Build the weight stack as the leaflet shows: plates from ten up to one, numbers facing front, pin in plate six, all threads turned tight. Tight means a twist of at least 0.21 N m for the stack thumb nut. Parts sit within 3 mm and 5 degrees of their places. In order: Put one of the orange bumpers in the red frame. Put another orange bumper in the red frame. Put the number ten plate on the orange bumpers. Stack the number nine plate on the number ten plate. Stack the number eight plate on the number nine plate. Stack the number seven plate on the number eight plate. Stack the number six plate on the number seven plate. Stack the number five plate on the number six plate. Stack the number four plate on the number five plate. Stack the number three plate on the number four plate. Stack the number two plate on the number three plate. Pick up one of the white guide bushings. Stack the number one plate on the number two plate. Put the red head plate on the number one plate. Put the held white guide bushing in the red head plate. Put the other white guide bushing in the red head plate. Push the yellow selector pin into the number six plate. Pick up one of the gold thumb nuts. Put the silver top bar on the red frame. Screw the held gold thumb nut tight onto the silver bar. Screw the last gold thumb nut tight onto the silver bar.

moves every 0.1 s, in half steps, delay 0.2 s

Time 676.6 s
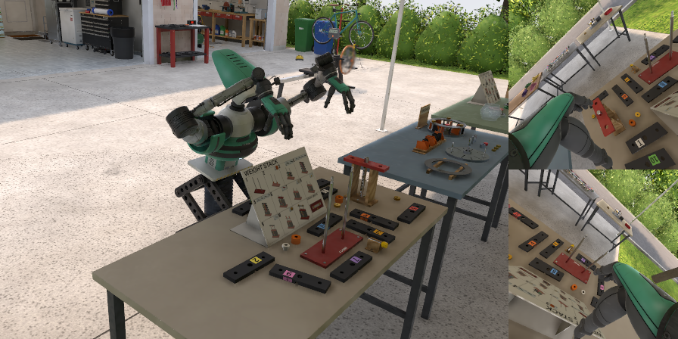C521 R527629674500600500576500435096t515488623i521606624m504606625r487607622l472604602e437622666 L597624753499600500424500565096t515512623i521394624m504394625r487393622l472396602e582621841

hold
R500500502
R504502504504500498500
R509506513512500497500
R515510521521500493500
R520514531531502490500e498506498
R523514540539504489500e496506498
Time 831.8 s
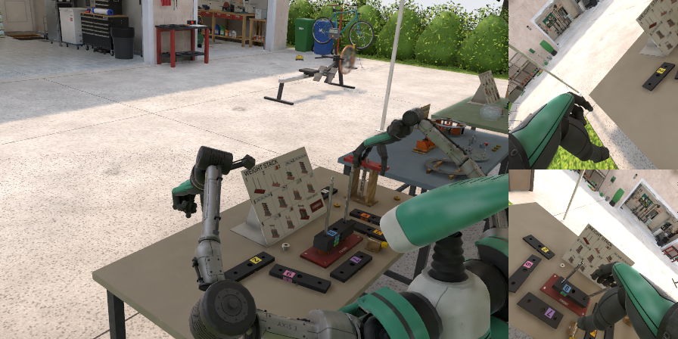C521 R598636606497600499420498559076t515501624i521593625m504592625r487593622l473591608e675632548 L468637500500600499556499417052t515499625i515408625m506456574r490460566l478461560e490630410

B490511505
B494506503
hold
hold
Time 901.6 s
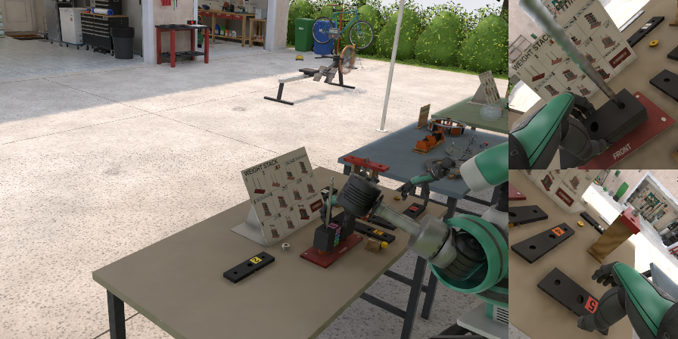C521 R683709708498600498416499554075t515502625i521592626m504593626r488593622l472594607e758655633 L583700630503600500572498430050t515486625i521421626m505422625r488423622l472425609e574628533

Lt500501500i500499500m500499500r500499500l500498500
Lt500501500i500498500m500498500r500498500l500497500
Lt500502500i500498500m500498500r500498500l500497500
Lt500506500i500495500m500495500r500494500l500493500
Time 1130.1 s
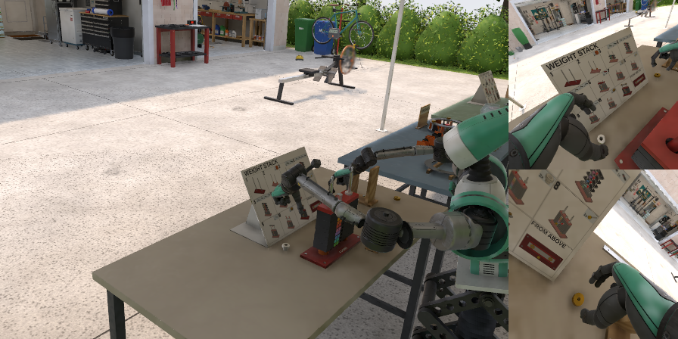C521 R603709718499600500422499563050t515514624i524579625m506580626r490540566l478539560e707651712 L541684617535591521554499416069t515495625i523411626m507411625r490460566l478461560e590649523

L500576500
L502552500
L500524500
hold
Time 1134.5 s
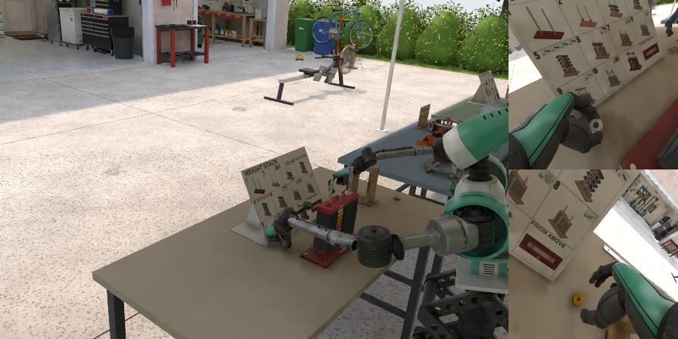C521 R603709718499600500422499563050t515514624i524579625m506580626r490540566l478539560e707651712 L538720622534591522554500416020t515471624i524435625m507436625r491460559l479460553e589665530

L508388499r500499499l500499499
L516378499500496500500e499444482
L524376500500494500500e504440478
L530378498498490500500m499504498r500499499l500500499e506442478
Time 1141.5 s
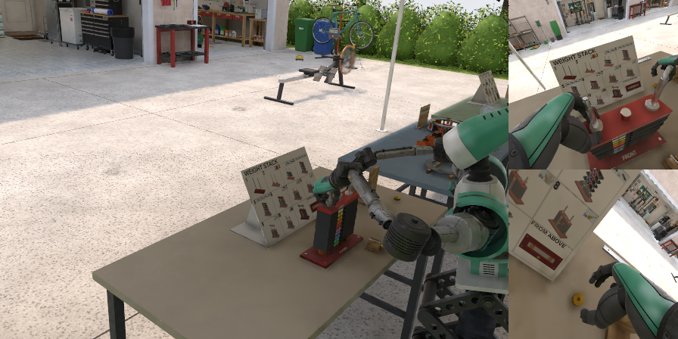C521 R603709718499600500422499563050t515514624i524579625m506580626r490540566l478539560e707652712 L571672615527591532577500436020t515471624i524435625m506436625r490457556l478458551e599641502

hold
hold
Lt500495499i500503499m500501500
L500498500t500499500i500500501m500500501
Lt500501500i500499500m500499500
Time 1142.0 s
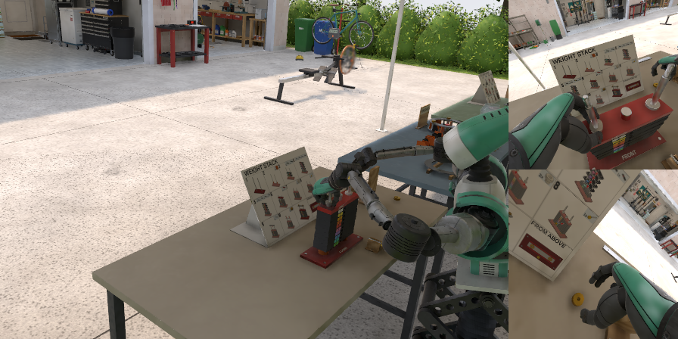C521 R603709718499600500422499563050t515514624i524579625m506580626r490540566l478539560e707652712 L571673615527591532577500436020t515471624i524435625m506436625r490457556l478458551e599641502

Lt500502500i500498500m500498500
L500500500i500498499m500497499
Lt500503500i500497500m500497500
Lt500508500i500491500m500491500r500500503l500501503
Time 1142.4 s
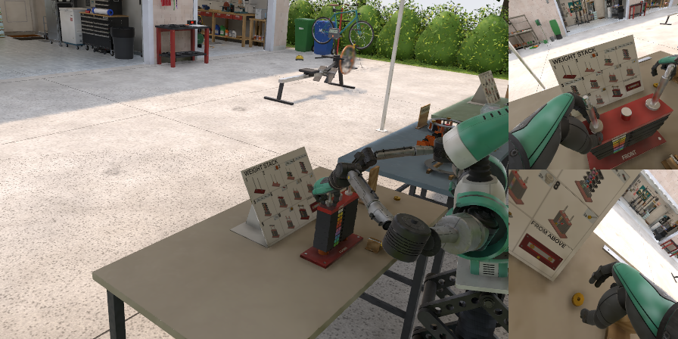C521 R603709718499600500422499563050t515514624i524579625m506580626r490540566l478539560e707652712 L571673615527591532577500436025t514473624i524433626m506434625r490457556l478458551e599641502

Lt500509500i500491500m500491501r500501504
Lr500502507l501502506
Lm500496500l501501503
R500496498 L500498498t501501500r500500504
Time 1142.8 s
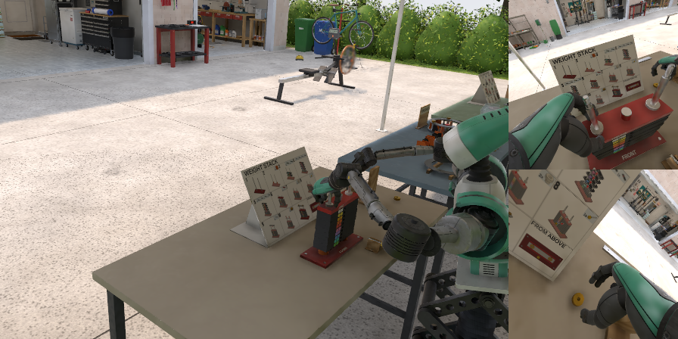C521 R603709718499600500422499563050t515514624i524579625m506580626r490540566l478539560e707652712 L571673615527591532577500436041t514482624i524424625m506426625r490459560l478460554e599641502

R502482498500498500500 L498484494500496500500m501498500r500500502l500500502e504486496
R506460498500496500500 L493470487500492500500m500499500r500500502
R512428499500494500500 L482472473502482500500
R516404497500490500500 L471490454502472498500r500500502l500500502
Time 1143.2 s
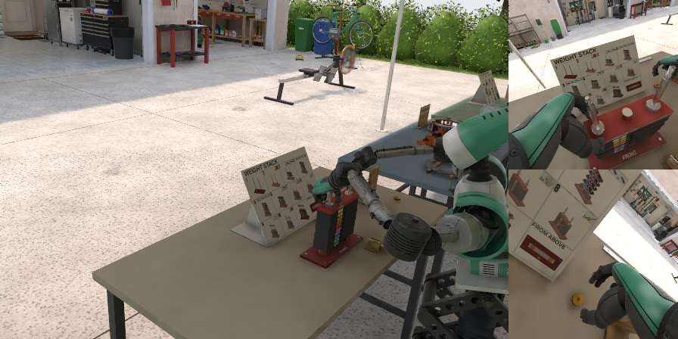C521 R603707718499600500422499562050t515514624i524579625m506580626r490540566l478539560e708651712 L571671614527591533578500437044t515483624i524424625m506423625r490459564l478460557e599640502

R518380497500488500500 L460508439504462498500m500501500
R520368495500488500500 L453524428504456498500
R520362495500486500500e508470499 L444538414506448496500l501500501
R520362497500486500500e498466496 L435544401506438496500
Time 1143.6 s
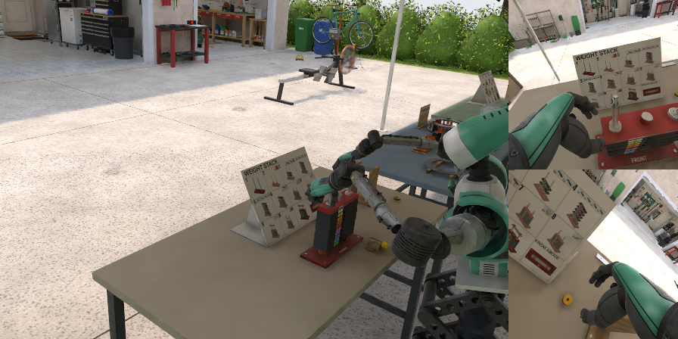C521 R606687718499600500418499557050t515514624i524579625m506580626r490540566l478539560e712648712 L564670605520590539589500455044t515483624i524424625m506423625r490459566l478461559e603641496

R520362497500486498500e492464495 L431548393508434499500
R520366495500488498500e484462495 L431550393508432501500
R518374497500488500500 L429550393508432501500
R516388497500488500500 L429548395506432502500
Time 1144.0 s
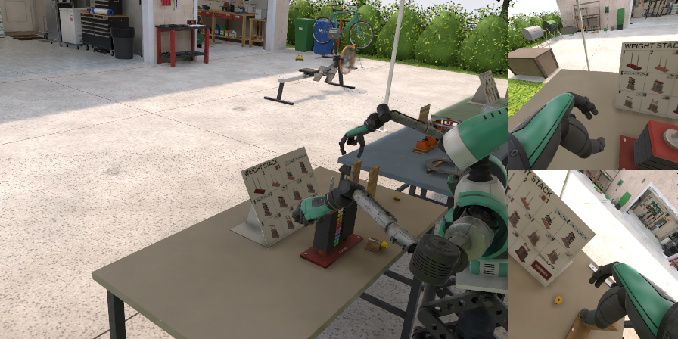C521 R610659717499600501412499548050t515514624i524579625m506580626r490540566l478539560e712642712 L550679585502587549600499496044t515483624i524424625m506424625r490459566l479461560e611646486

R512416499500492500500 L429548397506432502500
R508444499500494498500 L431548397506432504500
R504472500 L435546403506436504500
R502490500 L440542414504442504500
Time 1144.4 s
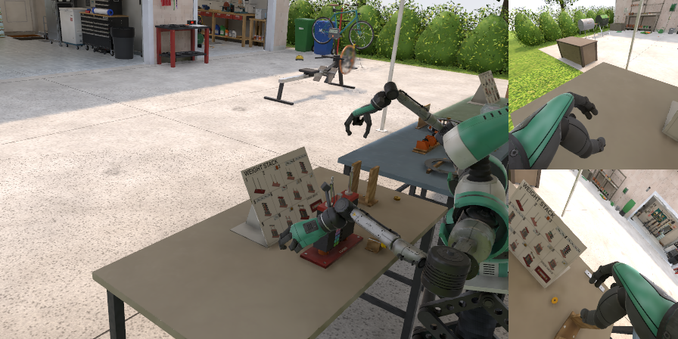C521 R614637716499600501409499542050t515514624i524579625m506580626r490540566l478539560e708635710 L533690561475584548588500548044t515483624i524424625m506424625r490459566l479461560e617651480

L454532437504456504500
L469520460502470502500
R500500500 L485508481500484502500
hold
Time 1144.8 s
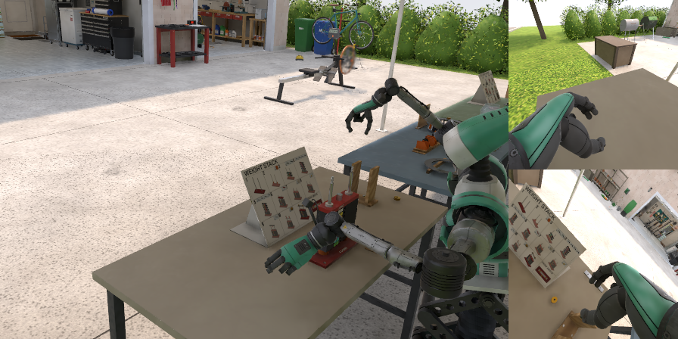C521 R614636716500600501409499541050t515514624i524579625m506580626r490540566l478539560e707634710 L523697546458582539568500573044t515483624i524424625m506424625r490459566l479461560e616652481

hold
L500500500
hold
Lt500503501i499496501m500504498
Lt500512502i497486502m499519487
Lt500522500i494478500m499528471
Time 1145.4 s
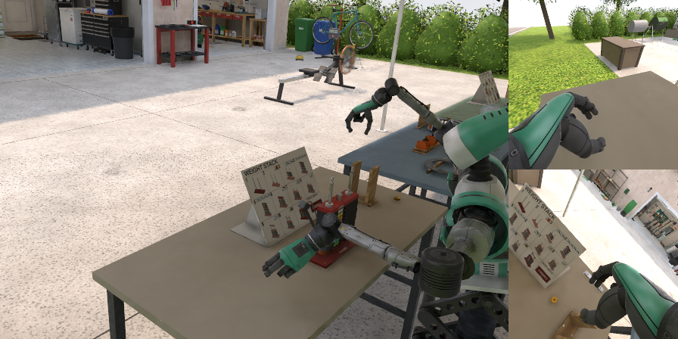C521 R614636716500600501409499541050t515514624i524579625m506580626r490540566l478539560e707634710 L522697546457582538566501575044t515483624i524424625m506424625r490459566l479461560e615652482

Lt500525498i493479498m500527458
Lt500519497i494484496m501514464
Lm501505482
Lm501502493
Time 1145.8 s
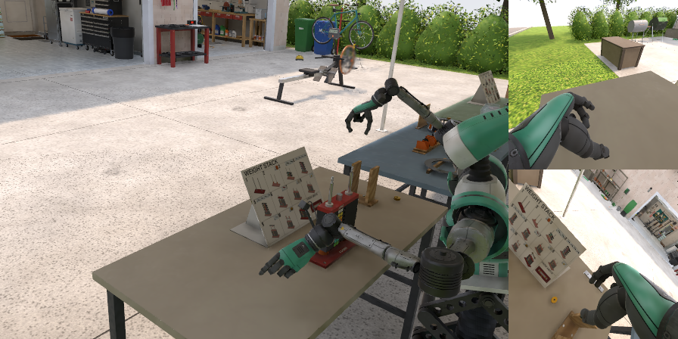C521 R614636716500600501409499541050t515514624i524579625m506580626r490540566l478539560e707634710 L522697546457582538566501575063t515506625i517400626m505455589r490459566l479461560e615652482

Lm500500496
hold
hold
B499499500
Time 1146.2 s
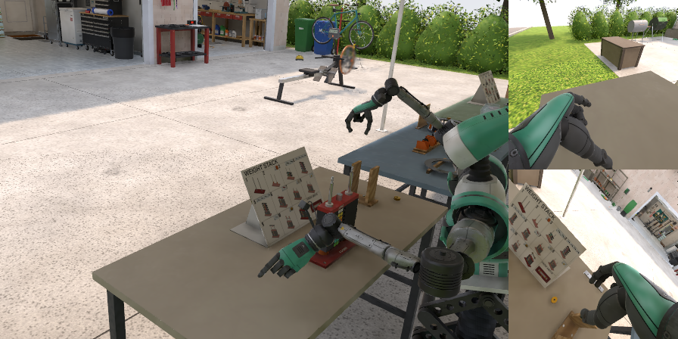C521 R614636716500600501409499541050t515514624i524579625m506580626r490540566l478539560e707634710 L522697546457582538566501575071t515512623i515394623m506457576r490459566l479461560e615652482

B498496500
B495491500
B493486500
B490482500
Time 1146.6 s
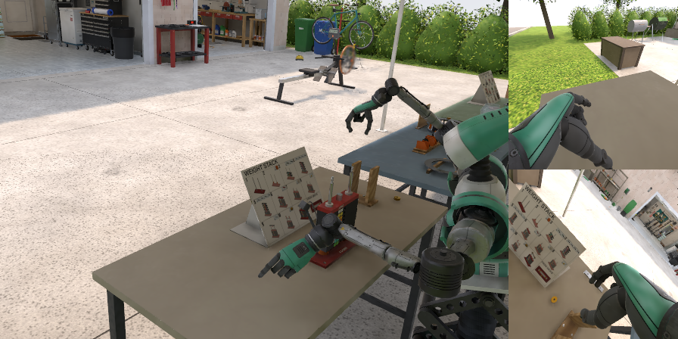C521 R615636717500600501409500541050t515514624i524579625m506580626r490540566l478539560e709634711 L523697546457582538566500575072t515512623i515394623m506456574r490459566l479461560e616652483

R504498502500500502500 B488478500
B485473500
R502500500 B482469500
B480465501
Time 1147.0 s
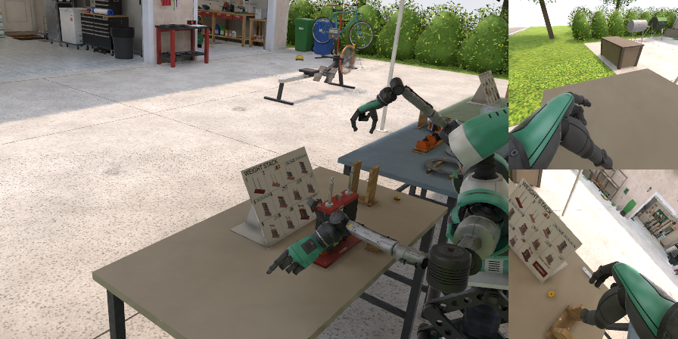C521 R623636723499600501409499541050t515514624i524579625m506580626r490540566l478539560e717634717 L532697552457582538566500575072t515512623i515394623m506456574r490459566l479461560e624652489

B479462501
B477458500
B475455500
B474453500
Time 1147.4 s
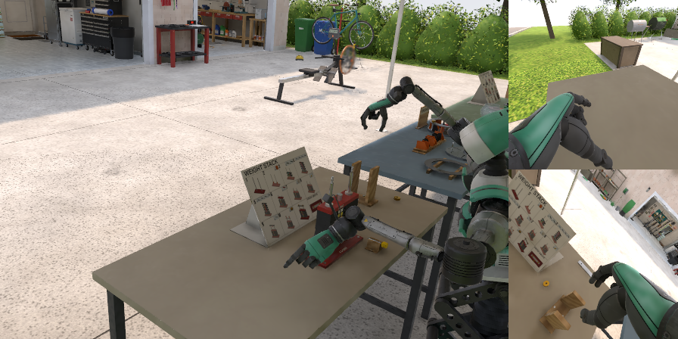C521 R637636733499600501409499541050t515514624i524579625m506580626r490540566l478539560e731634727 L546697562457582538566501575072t515512623i515394623m506456574r490459566l479461560e639652499

B473451501
R502498500 B472449500
B471447501
B470447500
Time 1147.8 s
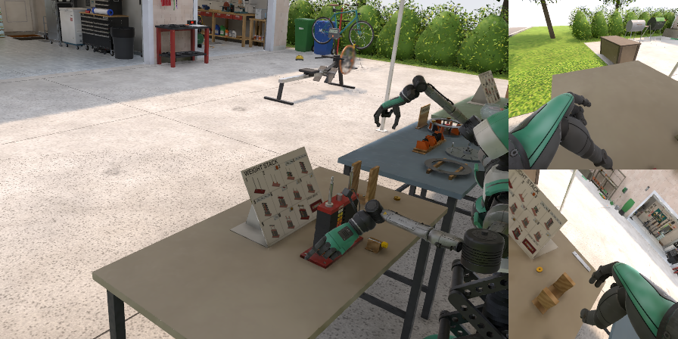C521 R655636747499600501409499541050t515514624i524579625m506580626r490540566l478539560e749634741 L564697576457582538566501575072t515512623i515394623m506456574r490459566l479461560e657652512

B470446500
B470446500
B470446501
B470447501
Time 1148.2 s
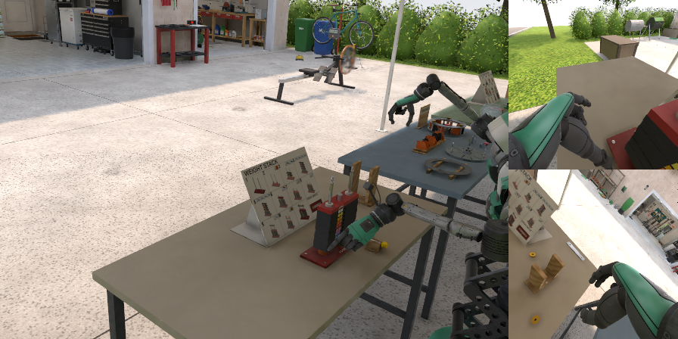C521 R676636761499600501409499541050t515514624i524579625m506580626r490540566l478539560e769634756 L585697590457582537566501575072t515512623i515394623m506456574r490459566l479461560e677652527

B471448500
B472450500
B473452500
B475454501
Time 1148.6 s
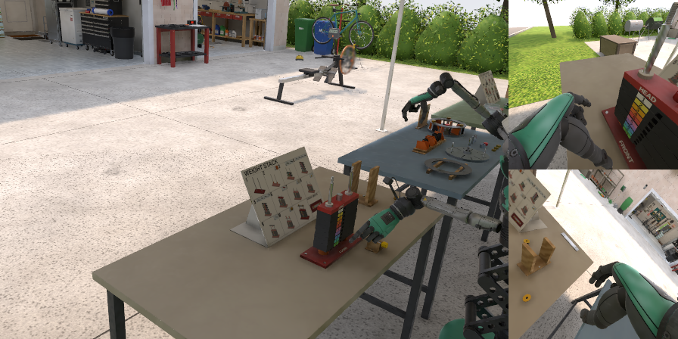C521 R693636774499600501409499541050t515514624i524579625m506580626r490540566l478539560e784634766 L602697603457582537566501575072t515512623i515394623m506456574r490459566l479461560e693652538

B477457500
B478460500
B479464500
B481467501
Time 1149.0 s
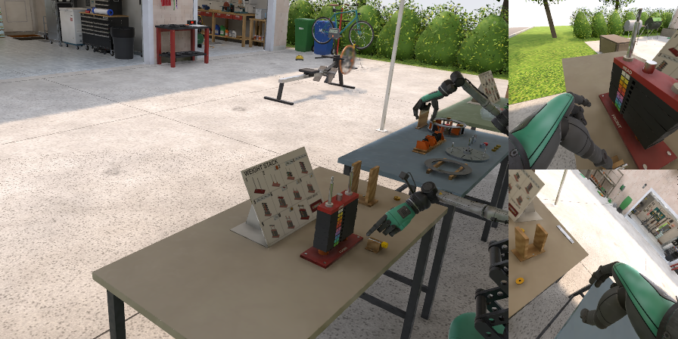C521 R710636787499600501409499541050t515514624i524579625m506580626r490540566l478539560e801634779 L619697615457582537566501575072t515512623i515394623m506456574r490459566l479461560e710652550

B484471500
B487475500
B489480500
B491485500
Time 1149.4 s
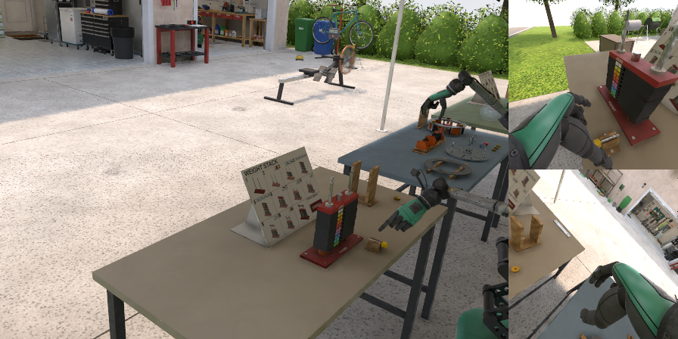C521 R723636796499600501409499541050t515514624i524579625m506580626r490540566l478539560e816634790 L632697625457582537566501575072t515512623i515394623m506456574r490459566l479461560e725652561

B494489500
B497494500
hold
hold
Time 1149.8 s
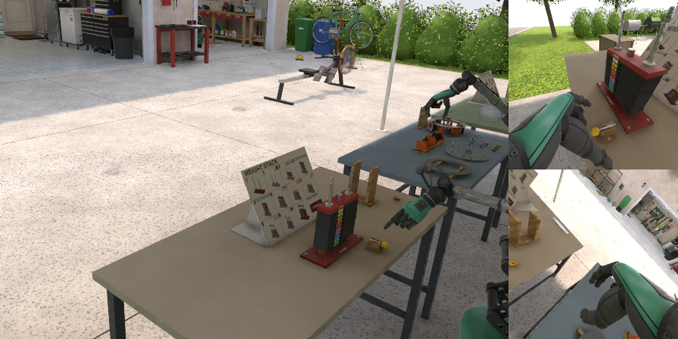C521 R727636799499600501409499541050t515514624i524579625m506580626r490540566l478539560e820634793 L637697628457582537566501575072t515512623i515394623m506456574r490459566l479461560e729652564

hold
hold
hold
hold
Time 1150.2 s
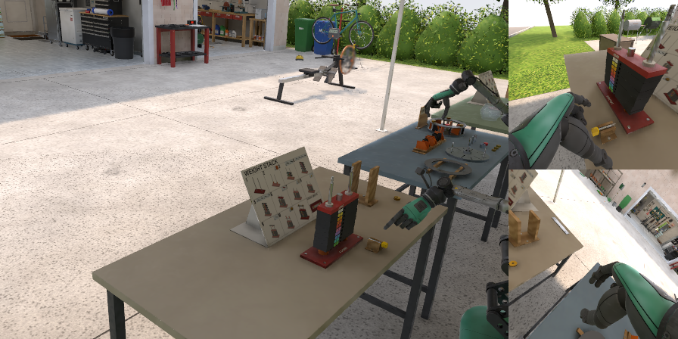C521 R727636799499600501409499541050t515514624i524579625m506580626r490540566l478539560e821634794 L636697628457582537566501575072t515512623i515394623m506456574r490459566l479461560e729652565

hold
hold
hold
L498514502t500497501i500510502
L496528502t500492501i500515502
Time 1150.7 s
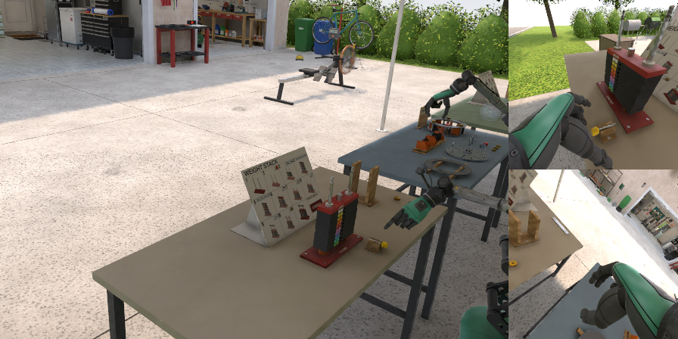C521 R727636799499600501409499541050t515514624i524579625m506580626r490540566l478539560e821634794 L636697628457582537566501575072t515512623i515394623m506456574r490459566l479461560e729652565

L496538504t500489501i500517501
L496534504t500488500i500513500
L498522502t500488500i500513500
Lt500488500i500512500
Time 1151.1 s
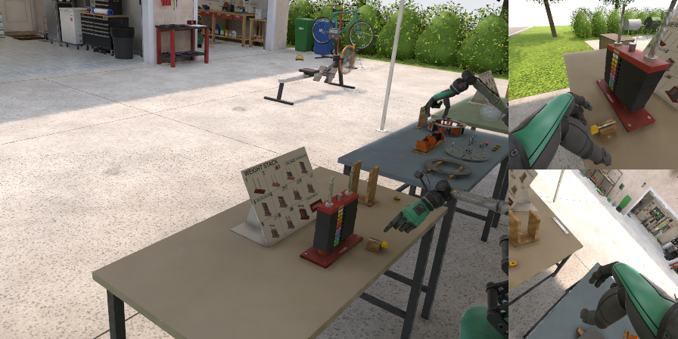C521 R727636799499600501409499541050t515514624i524579625m506580626r490540566l478539560e821634794 L636702628457582537566501575057t515505624i515409625m506456574r490459566l479461560e729653565

Lt500486500i500506500
Lt500488500i500505500
Lt500498500i500503500l500500499
Lt500496500i500509499m500500497r500500497l500500498
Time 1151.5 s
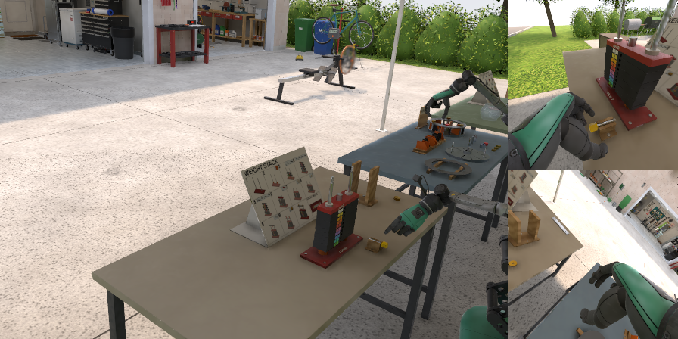C521 R727636799499600501409499541050t515514624i524579625m506580626r490540566l478539560e821634794 L636705628457582537566501575033t515488624i515423625m506456574r490459566l479461560e728653566

Lt500499500i500501500m501500500r500501500l500501500
Li500501500m500500501l500500501
Lt500493499i500503500m500501500r500500499l500500499
Lt500498500i500498500m500500501r500500501l500500501
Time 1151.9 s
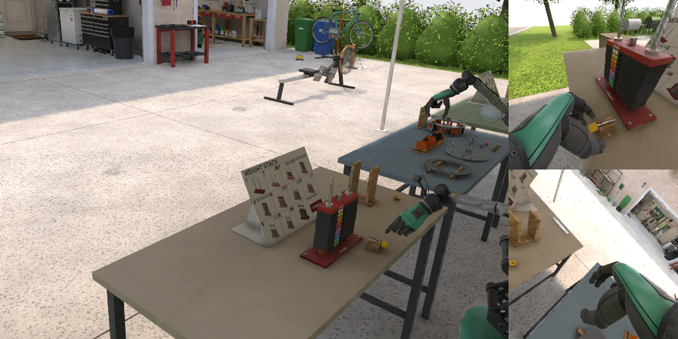C521 R727636799499600501409499541050t515514624i524579625m506580626r490540566l478539560e821634794 L635705628457582537566501575026t515484624i515428625m506456572r490459565l479461558e728653566

L498502498t500498500i500501500
L495510492500502500500r500500501l500500501
L489524485t500495500i500506500m500500499r500500499l500500499
L483544479500502500500t500499500i500499500m499500500r500500499l501500500
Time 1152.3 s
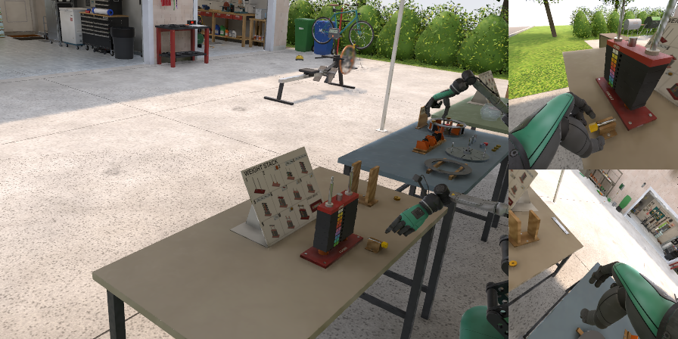C521 R727636799499600501409499541050t515514624i524579625m506580626r490540566l478539560e821634794 L635705628457582537566501575024t515481624i515427625m507457574r490460566l479461560e728653566

L481558479t500495500i500503500m500500499l500500499
L487556483500502500500t500500501i500498500m500500501r500500501l500500501
L493542491t500500501
L498522498t500501500
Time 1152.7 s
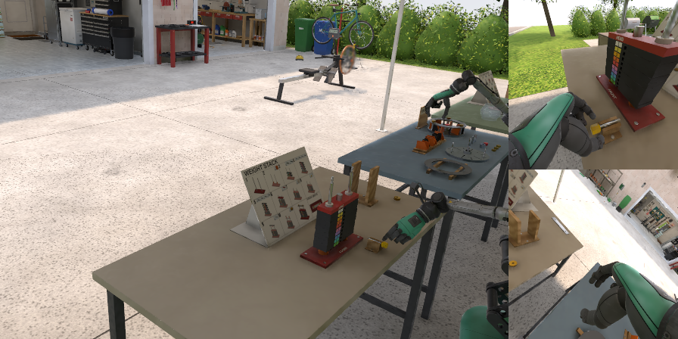C521 R727636799499600501409499541050t515514624i524579625m506580626r490540566l478539560e821634794 L632714624457582538567501574019t515478624i516430625m506457574r490460565l479461559e727655566

hold
hold
hold
Lt500497500i499501500
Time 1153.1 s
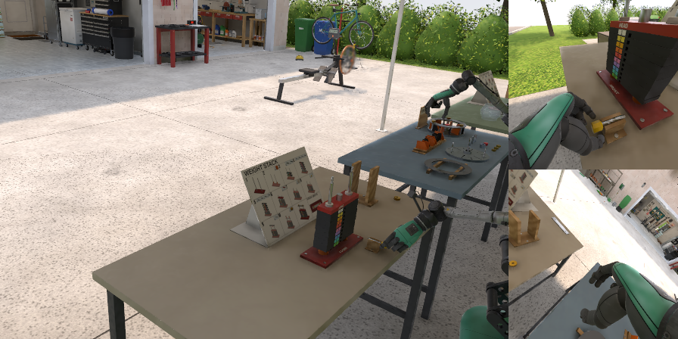C521 R727636799499600501409499541050t515514624i524579625m506580626r490540566l478539560e821634794 L632718624458582538568501574020t515478625i516428625m506457574r490460566l478461560e727656567

Lt500495500i499504500
Lt500495500
Lt500495500i500504500
Lt500496500i500504500
Lt500496500i500504500
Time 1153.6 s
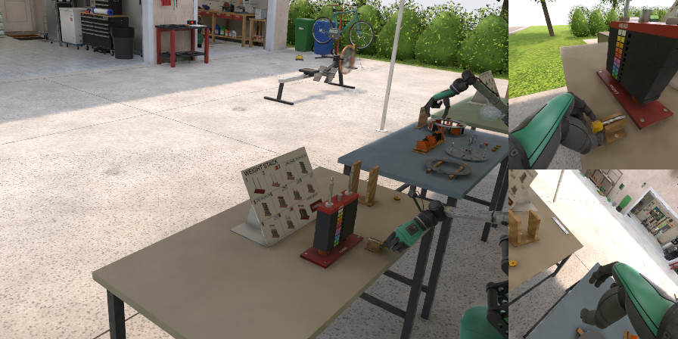C521 R727636799499600501409499541050t515514624i524579625m506580626r490540566l478539560e821634794 L632718624458582538568501574013t515473624i515432625m506457574r490460566l478461560e727656567

Lt500496500i500504500
Lt500496500i501505500
Lt500499500i500501500
Lt500491497i501508497m500500498r500500498l500500499
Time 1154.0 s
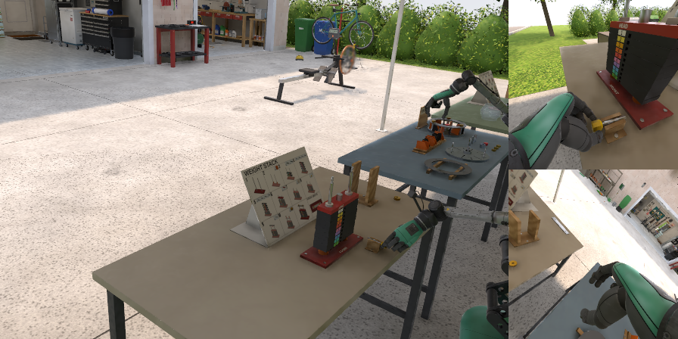C521 R727636799499600501409499541050t515514624i524579625m506580626r490540566l478539560e821634794 L632718624458582538568501574008t515470625i515435626m506457574r490460566l478461560e727656567

Lt501483494i502516494m500500497r500500497l501500497
Lt502477491i504522492
Lm500500497r500500497l501499497
Lt502479492m500500497r500500497l501499497
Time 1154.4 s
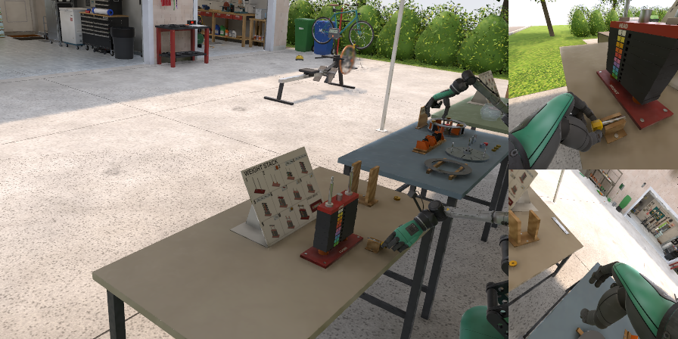C521 R727636799499600501409499541050t515514624i524579625m506580626r490540566l478539560e821634794 L632718624458582538568501574006t515468624i515437625m507457572r490460564l479461558e727656567

Lm500500497
Lm500500497r500500497l500500498
Lm500500497r500500497l500500498
R500502498 L500496500
R493512489500496500500 L498484500t502479492m500500497r500499497l500499498
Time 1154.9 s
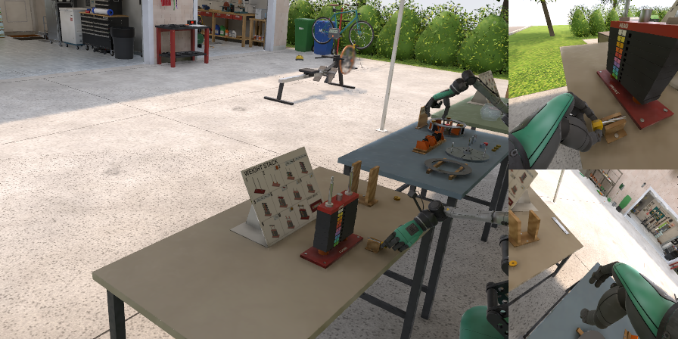C521 R727636799499600501409499541050t515514624i524579625m506580626r490540566l478539560e821634794 L632718624458582538567501574006t516468624i516437625m507456568r491460560l479460555e727656567

R481526479500490500500 L492468495
R467550464500482500500 L479454488
R454570449500476500500 L463452479500498500500m500499498r499499499l500499499
R442588436500470500500 L442456470500496500500
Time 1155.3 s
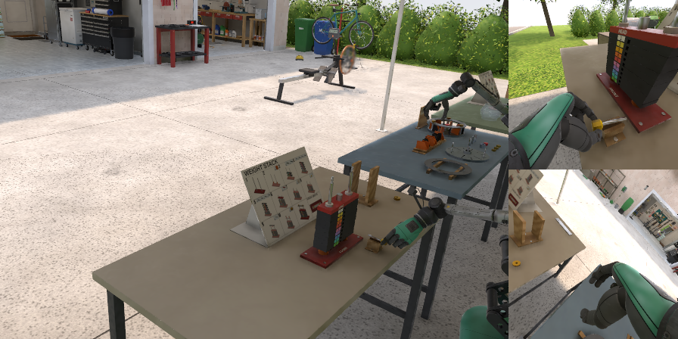C521 R724639796499600501407499537050t515514624i524579625m506580626r490540566l478539560e820635794 L631714623457582538567501574006t515467624i517437625m507456565r491459557l479459552e727655566

R437594429500466500500 L427464461500496500500
R435598427500464500500e466516500 L419466454500496500500t503479492m500499499r500498499e472488526
R435598425500466500500 L421468452500496500500e472486528
R435598425500466502500 L437472459
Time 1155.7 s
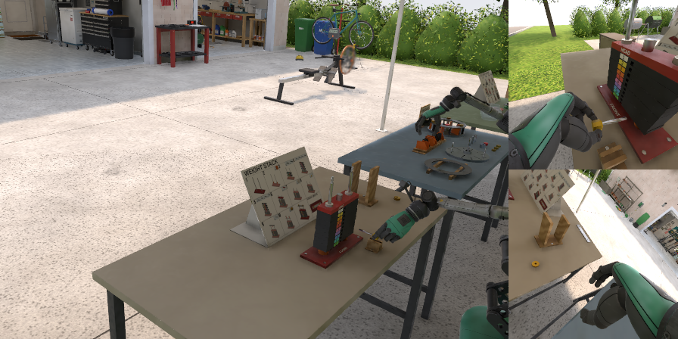C521 R713657783499600501401499516050t515514624i524579625m506580626r490540566l478539560e816639794 L618706617457582537566500575006t515467624i517437625m507455563r490459557l478458552e725654569

R435600425498466502500 L458484471500498500500
R435598427498464502500 L479490486
R435598427500466500500e431526483
R435598427500466502500e425526477
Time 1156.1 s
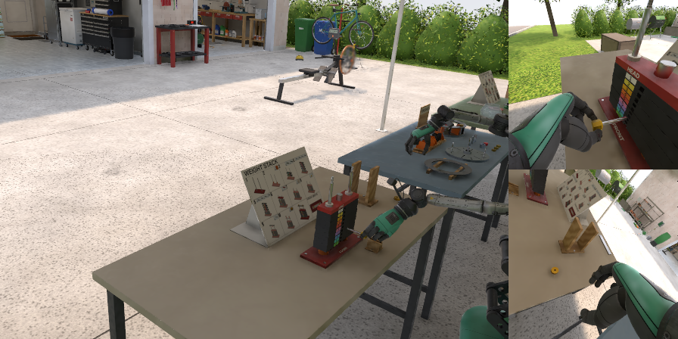C521 R699677768499600500400499492050t515514624i524579625m506580626r490540566l478539560e806643794 L606701609457582537565500576007t516467624i517437625m507455563r490457556l478458551e720652573

R435596427500466502500
R439592431500468502500
R446582438500472502500 L500500500
R459562455500478502500 Lt504479493l500500499
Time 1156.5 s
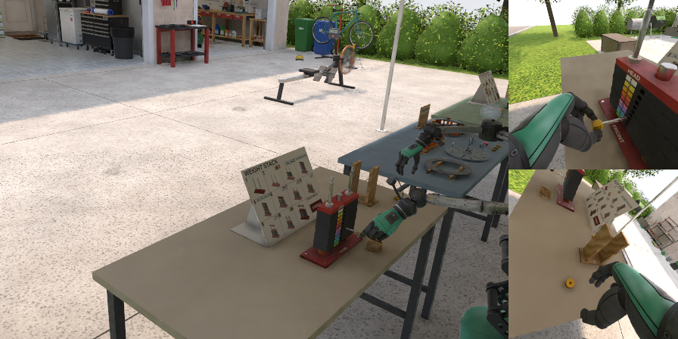C521 R686697754499600500405499468050t515514624i524579625m506580626r490540566l478539560e791649789 L606701609456582537565500576007t516467624i517437625m507455563r490457556l478458551e720652574

R472540470500484502500
R485520485
hold
hold
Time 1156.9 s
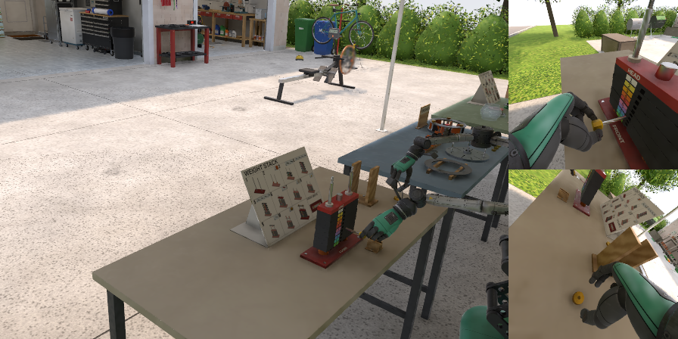C521 R678709745499600500411499454050t515514624i524579625m506580626r490540566l478539560e780657783 L606701609456582537564500576007t517468624i517437625m507455563r490457556l478458551e720652574

hold
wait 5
L500500502500498500500
L498500506
L495500510
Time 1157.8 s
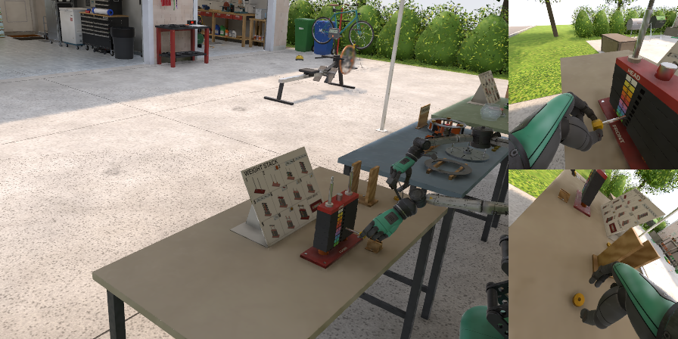C521 R678709745498600500411499455050t515514624i524579625m506580626r490540566l478539560e780657783 L606701609456582536564500577007t517468624i517437625m507455563r490457556l478458551e720652574

L495500512500500502500
L495500510
L493498508
L493498508500498500500
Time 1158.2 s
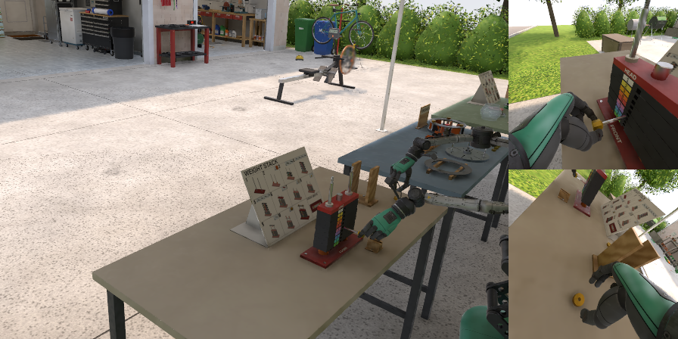C521 R678709745498600500411499455050t515514624i524579625m506580626r490540566l478539560e780657783 L605702611456582536564501577007t517468624i517437625m507455563r490457556l478458551e719652575

L491498509
L491500509
L491498507
L494498504
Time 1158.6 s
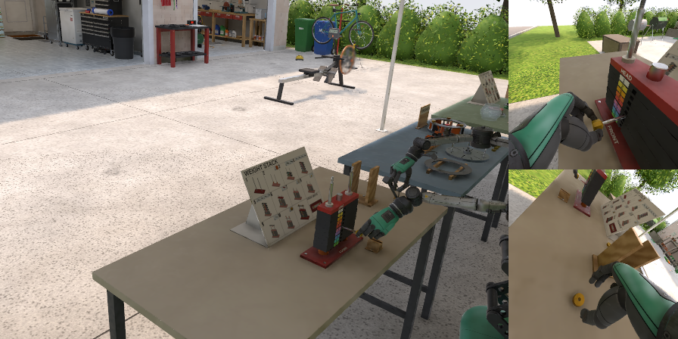C521 R678709745498600500411499455050t515514624i524579625m506580626r490540566l478539560e780657783 L603702613455582536563501577007t517468624i517437625m507455563r490457556l478458551e717652577

L498498504
hold
hold
hold
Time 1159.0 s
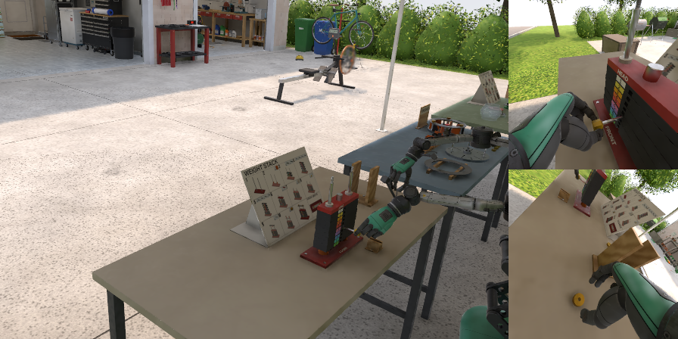C521 R678709745498600500411499455050t515514624i524579625m506580626r490540566l478539560e780657783 L602702614455582536563501577007t517468624i517437625m507455563r490457556l478458551e716652579

L491500507
L481500515
L472498524
L468498526
L470498526
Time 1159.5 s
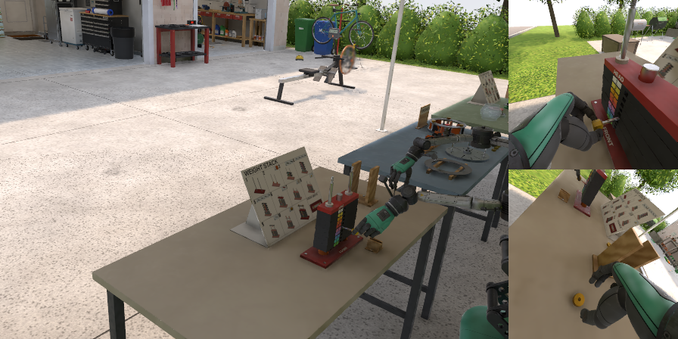C521 R678709745498600500411499455050t515514624i524579625m506580626r490540566l478539560e780657783 L599702616455582536563501577007t517468624i517437625m507455563r490457556l478458551e713652583

L474498522
L481498517
L487498511
L494498506
